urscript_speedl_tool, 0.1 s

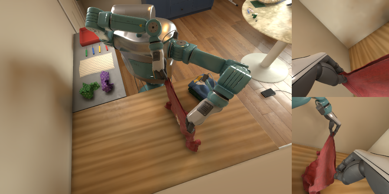R 33 526 454, 26 96 -9, -26 -2 -97, 0, tips 16 40 124, 22 52 126, 5 44 124. L 111 525 194, -11 98 -14, 78 17 61, 0, tips 16 -39 125, 22 -52 126, 4 -46 125. Base. Camera 818, -10 83 55, 99 12 0

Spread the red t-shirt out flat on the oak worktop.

speedl(in_tool([-0.112, 0.061, 0.082, 0.03, -0.33, 0.19]), a=5) # right
rq_move(255) # right
set_thumb([0.000, 0.000, 0.000]) # right
set_index([0.000, 0.000, 0.000]) # right
set_middle([0.000, 0.000, 0.000]) # right
speedl(in_tool([0.045, -0.080, 0.117, -0.02, -0.16, 0.10]), a=5) # left
rq_move(255) # left
set_thumb([0.000, 0.000, 0.000]) # left
set_index([0.000, 0.000, 0.000]) # left
set_middle([0.000, 0.000, 0.000]) # left
set_base([0.000, 0.000, 0.00])
